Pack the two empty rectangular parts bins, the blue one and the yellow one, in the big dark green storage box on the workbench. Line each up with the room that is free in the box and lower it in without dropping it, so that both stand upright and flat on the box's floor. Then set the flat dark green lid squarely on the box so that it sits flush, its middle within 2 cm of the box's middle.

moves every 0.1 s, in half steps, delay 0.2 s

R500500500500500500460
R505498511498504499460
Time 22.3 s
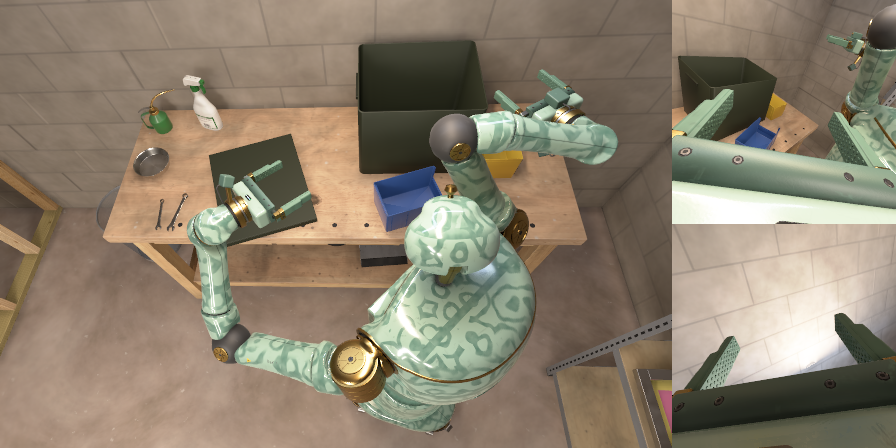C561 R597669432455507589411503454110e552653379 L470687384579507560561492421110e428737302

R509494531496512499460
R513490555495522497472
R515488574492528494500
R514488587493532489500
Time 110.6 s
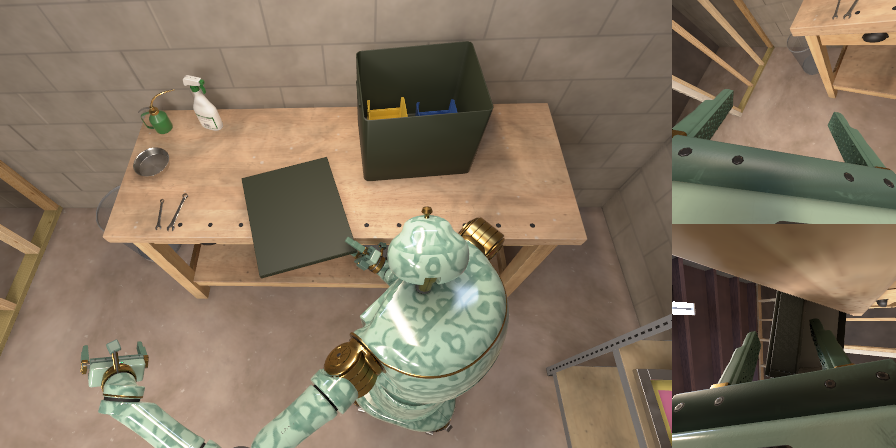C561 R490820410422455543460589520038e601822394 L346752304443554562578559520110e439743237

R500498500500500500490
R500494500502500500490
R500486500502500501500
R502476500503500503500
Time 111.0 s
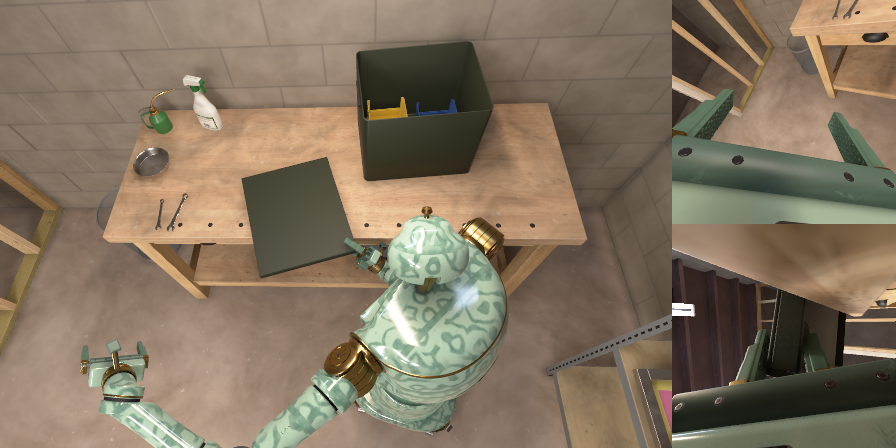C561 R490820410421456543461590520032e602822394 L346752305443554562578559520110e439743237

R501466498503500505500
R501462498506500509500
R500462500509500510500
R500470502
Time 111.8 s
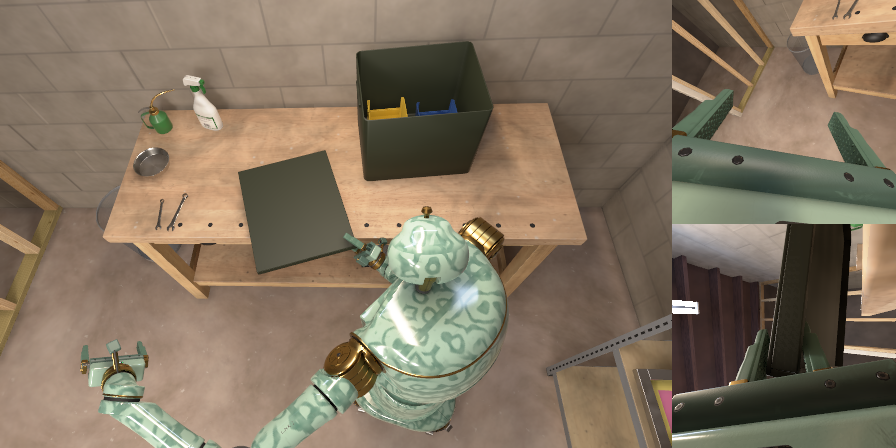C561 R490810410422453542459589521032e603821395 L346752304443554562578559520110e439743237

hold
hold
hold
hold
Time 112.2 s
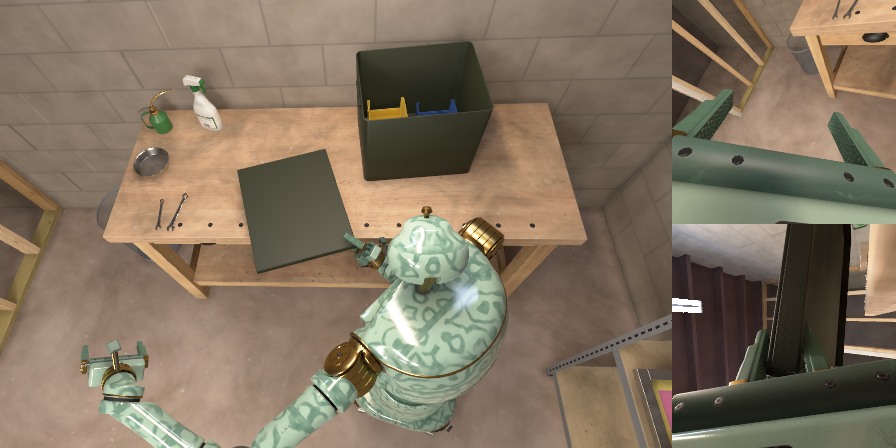C561 R490810410423452542458588522032e603821395 L346752305443554562578559520110e439743237

R501494498
R501494498506500507500
hold
hold
hold
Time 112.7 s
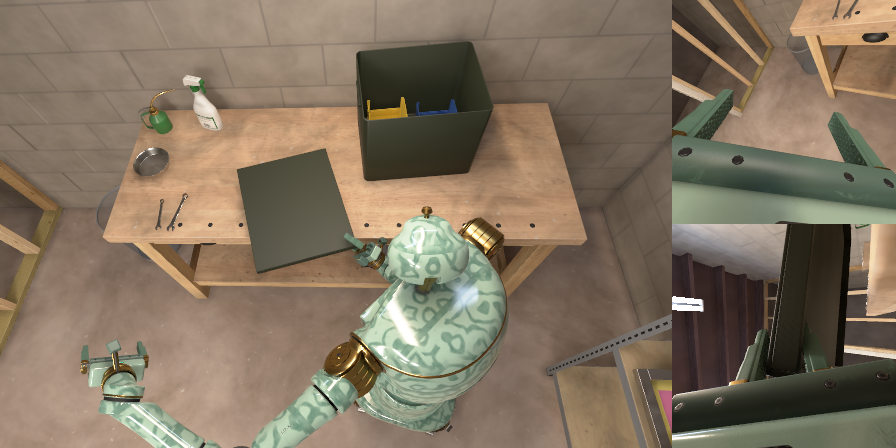C561 R490810409423451541456587523032e603821396 L346752305443554562578559520110e439743237

R502486501
R503478503501502504500
R504470507
R506460509504502507500
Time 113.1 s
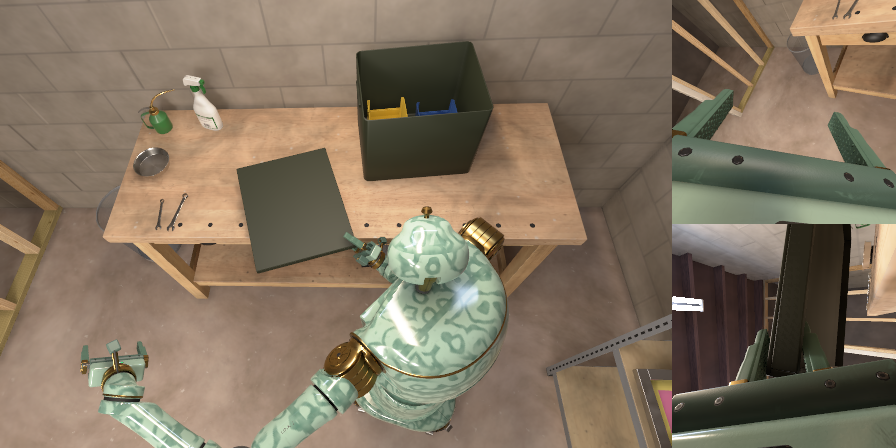C561 R490808410423452542458588522032e604821395 L346752305443554562578559520110e439743237

R509450514504504507500
R514444517
R519436522501504506500
R522428526502504508500
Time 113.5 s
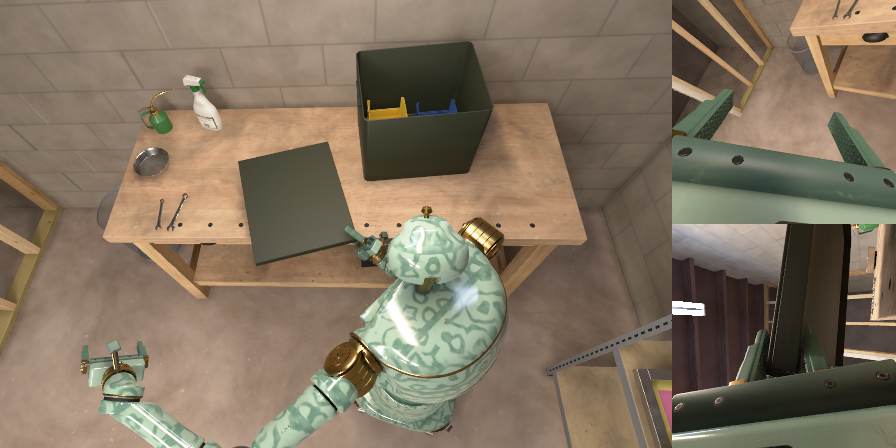C561 R492799413424453544459588522032e606820395 L346752305443554562578559520110e439743237

R522424526502506508500
R518426525504506507500
R507430521504506507500e492504500
R498436517504506507500e480508501
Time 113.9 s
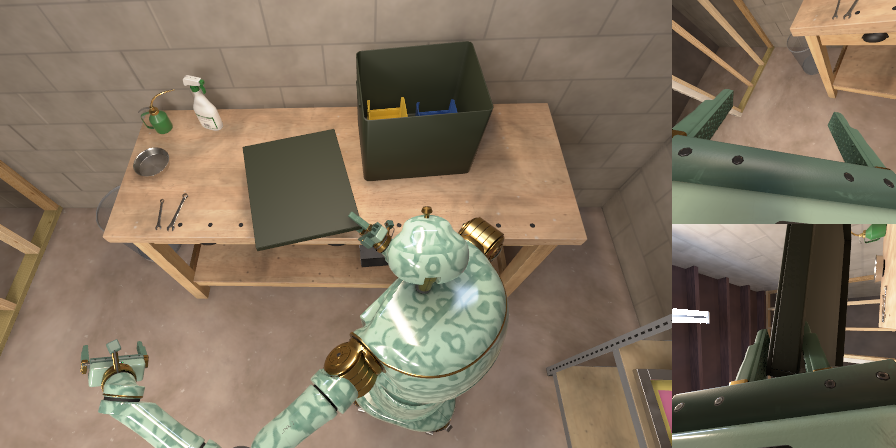C561 R497784419425454548459589521032e610819395 L346752305443554562578559520110e439743237

R491442514501506506500e470510503
R486446511503506505500e461510509
R479448509506506507500e453508511
R476448510506508507500e445506513
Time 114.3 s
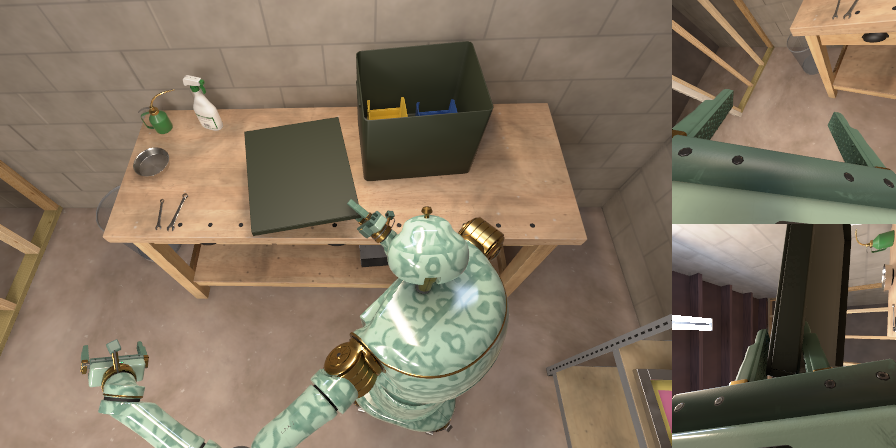C561 R495773422427456552461589522032e603821395 L346752305443554562578559520110e439743237

R469448509503508505500
R463444511503506505500
R456436514506508507500
R449430518505510505500
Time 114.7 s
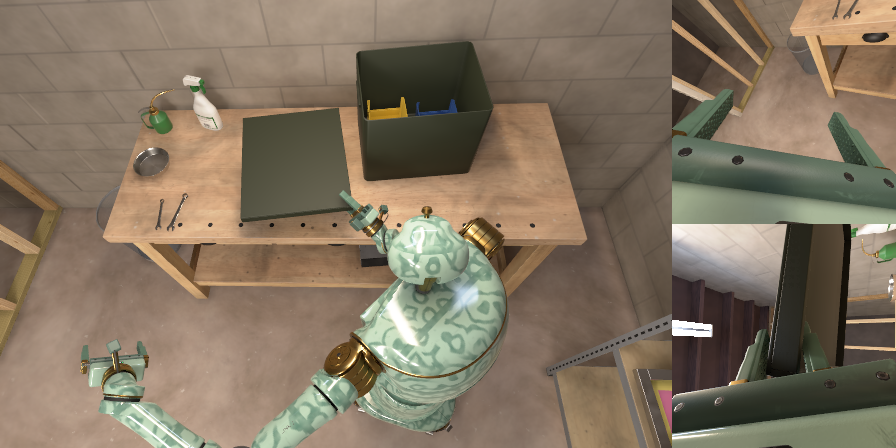C561 R488763425431456557462590523032e589823397 L346752305443554562578559520110e439743237

R445422521503512505500
R449412526505512505500
R461404536505512505500
R473400543505512505500
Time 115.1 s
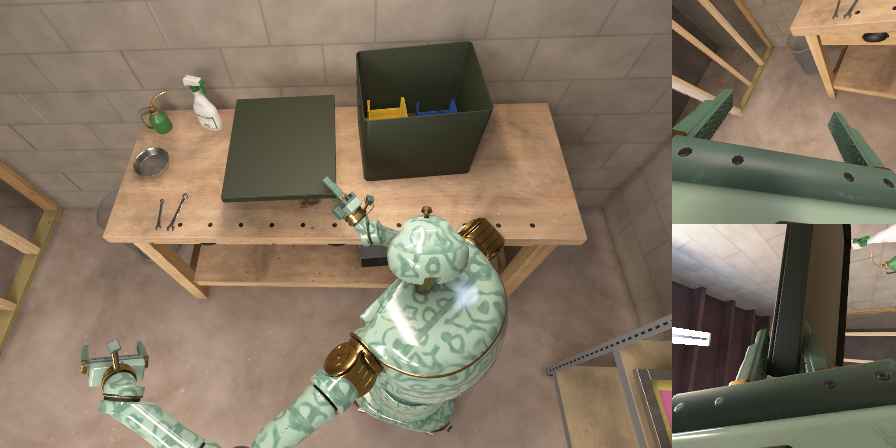C561 R476748430436457564465590526032e566819400 L346753305443554561578559520110e439743237

R483396549505514505500
R487396550507516504500
R490394547507518503500
R496392544507518503500
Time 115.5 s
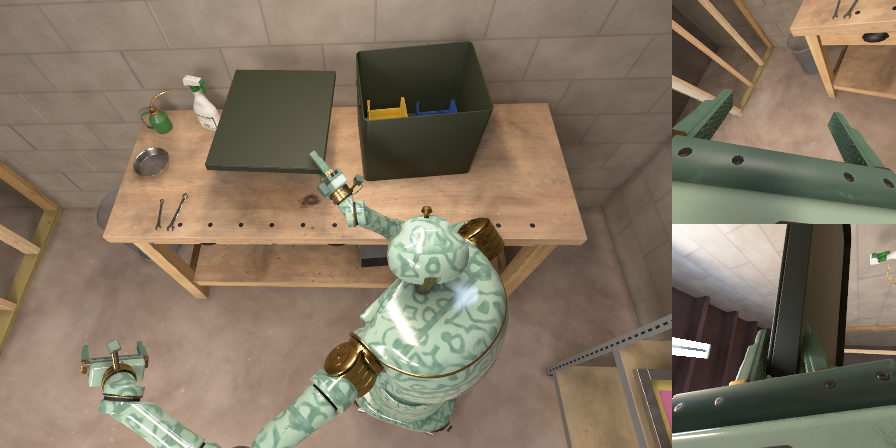C561 R470727440443459571469591528032e547806408 L346752305443554561578559520110e439743237

R504392536507520503500
R512394526509524502500
R521406512511526502500
R531416501511526504500
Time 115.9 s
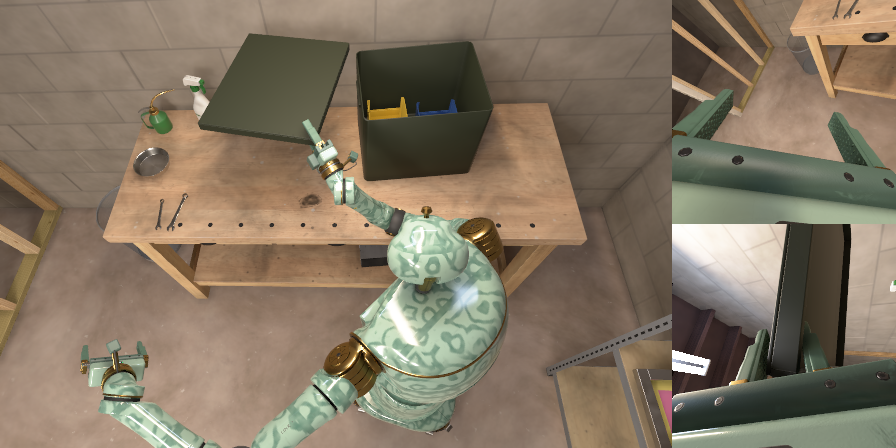C561 R470705448455460580477591533032e532789411 L346752305443554561578559520110e439743237

R539430493511526504500
R544444488511526502500e483462508
R549458482511526502500e496468519
R553468482513526501500e501482514
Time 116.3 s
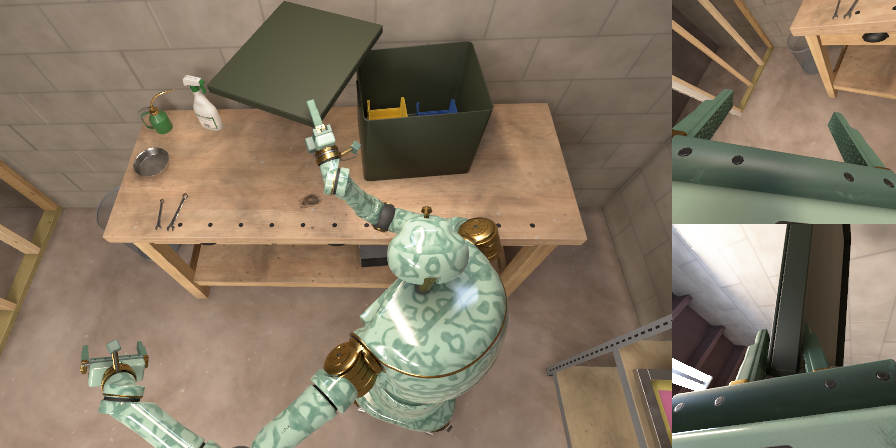C561 R477691447474458587485591539032e524778409 L346753305443554562578559520110e439743237

R558480483513528501500e503496503
R560492484511528502500e504508499
R559504488511530502500e508518498
R559516497511530502500e513526503
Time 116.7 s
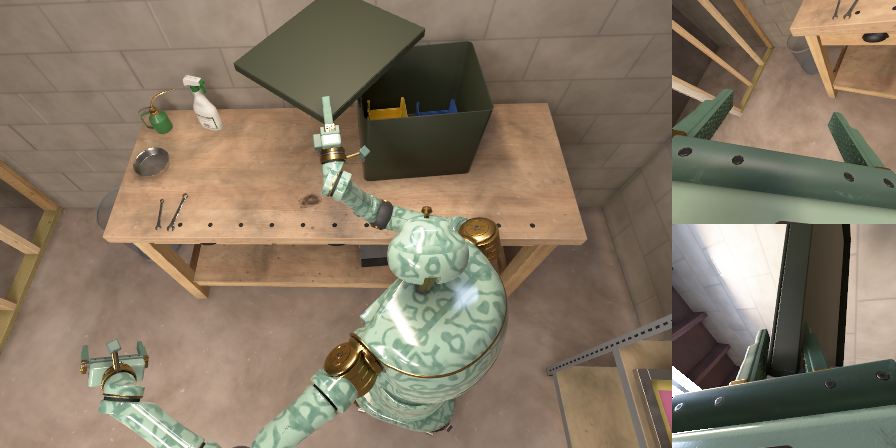C561 R490687444495456590495590543032e522776408 L346752305443554562578559520110e439743237

R558526509509532502500e521532510
R554536520506534501500e526534515
R549544536504534501500e532534521
R545550551502532501500e535532527
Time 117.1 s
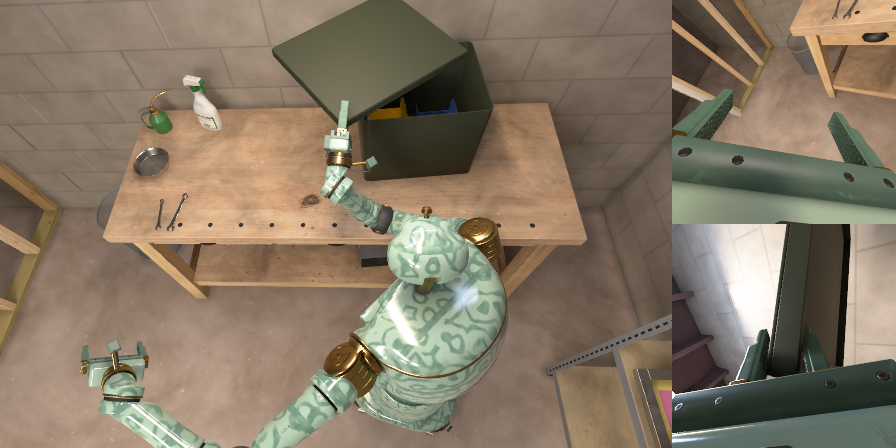C561 R502693446520456587506590544032e524781407 L346752305443554562578559520110e439743237

R539550571500532500500e539524534
R533548583498530500500e536512539
R530540587498526500500e528506533
R526530586498522499500e524498531
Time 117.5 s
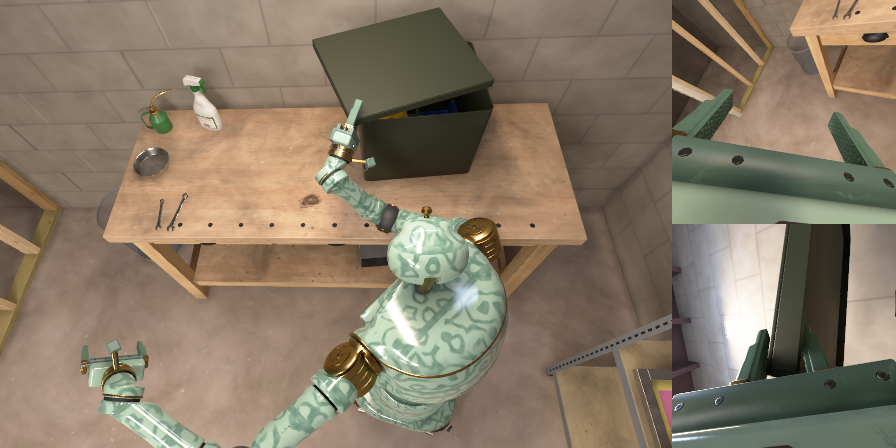C561 R511705460544460580514592538032e530785412 L346752305443554562578559520110e439743237

R522522579498518499500e524490533
R521514573498514499500e522484534
R521506565499512496500e520482532
R521500555499510496500e518484527
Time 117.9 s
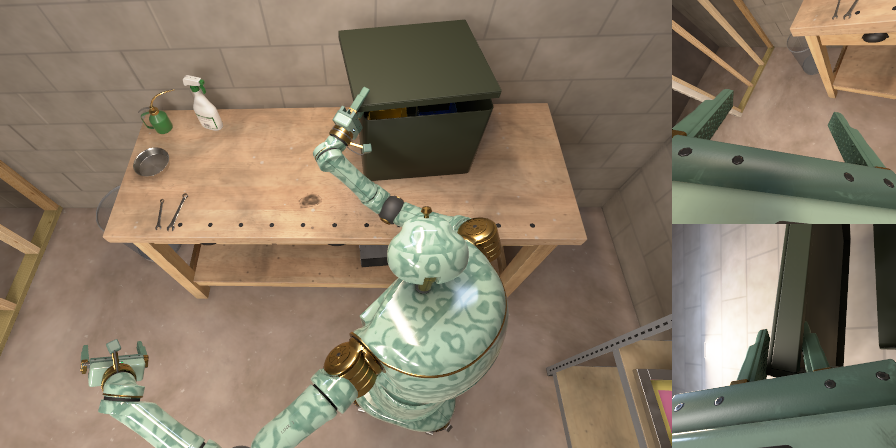C561 R516711478557465574517593531032e533781418 L346752305443554562578559520110e439743237

R518498543499508496500e518488523
R516496533501506498500e517488521
R512496526
R510494518503502495500
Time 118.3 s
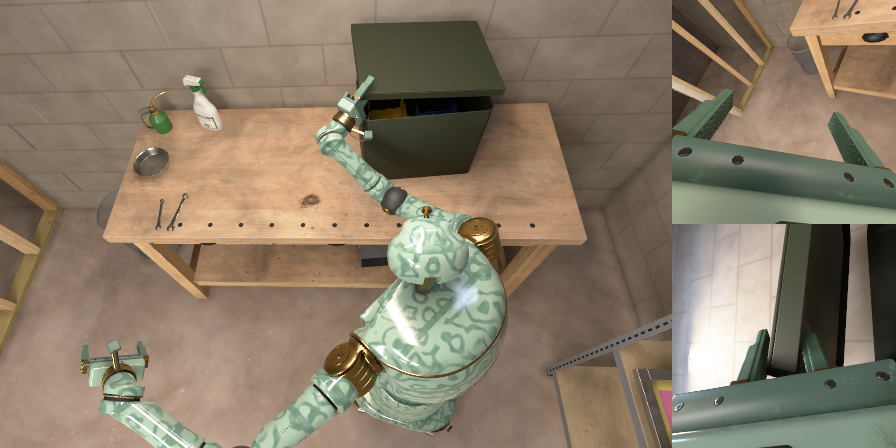C561 R520712489562467571519594527032e535777423 L346752305443554562578559520110e439743237

R506496509
hold
R500496498503500493500
R501494496504500491500
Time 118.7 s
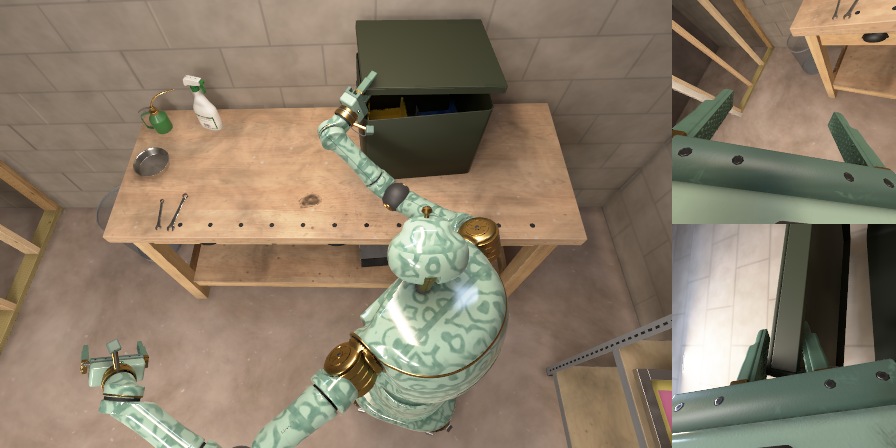C561 R521712492562467571519594527032e535775425 L346752305443554562578559520110e439743237

hold
R501496498504500493500
hold
hold
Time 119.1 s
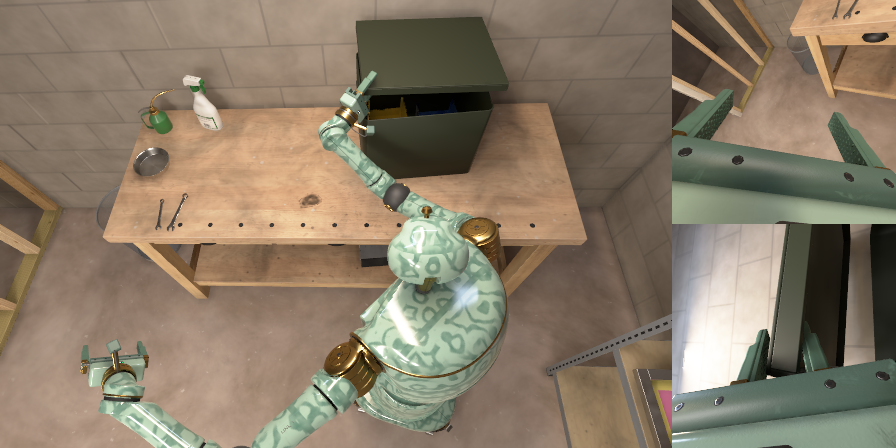C561 R521712491561465571522594527032e536776425 L346752305443554562578559520110e439743237

R500496498503500495500
hold
R501502498
R504514493503498497500
R508528490501498498500
